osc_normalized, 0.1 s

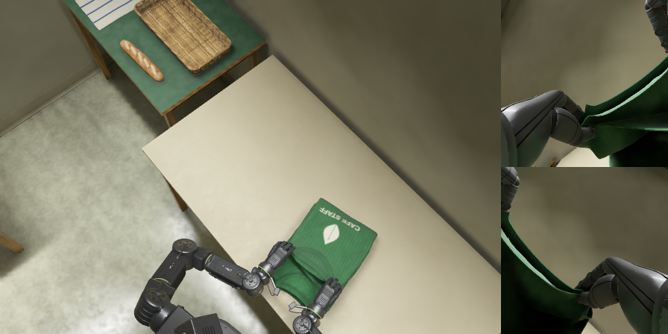R 531 -197 166, 77 0 -64, 64 1 77, 0, tips 11 33 105, 20 43 106, 4 44 108, -11 38 103, -23 40 92. L 540 -10 159, 76 -6 -64, -64 4 -77, 3, tips 16 -27 105, 17 -45 106, 3 -41 107, -11 -38 102, -23 -40 91. Base. Camera 112 -243 2030, 29 27 -92, 61 -79 -4

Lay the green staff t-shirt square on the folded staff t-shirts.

[-0.018, -0.003, -0.025, 0.004, -0.012, 0.000, 1.00, 0.000, 0.000, 0.000, 0.000, 0.000, 0.000, 0.000, 0.000, 0.000, 0.000, 0.000, 0.000, 0.000, 0.000, 0.000, -0.018, 0.003, -0.018, 0.004, -0.011, 0.000, 1.00, 0.000, 0.000, 0.000, 0.000, 0.000, 0.000, 0.000, 0.000, 0.000, 0.000, 0.000, 0.000, 0.000, 0.000, 0.000, 0.000, 0.000, 0.000]
